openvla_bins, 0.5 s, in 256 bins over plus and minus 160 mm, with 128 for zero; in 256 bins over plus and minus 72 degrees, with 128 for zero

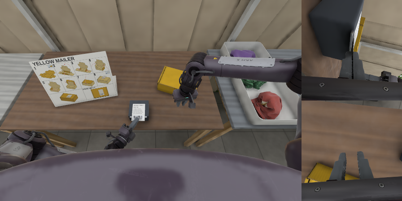R 167 19 697, 0 50 87, -98 16 -9, 20. L -80 112 715, 50 -65 57, 0 -66 -75, 0. Base. Head 0 60. Camera 1537, 0 -50 -87

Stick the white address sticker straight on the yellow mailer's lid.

128 128 128 128 128 128 47 131 112 81 128 128 128 0 128 128 128 128 128
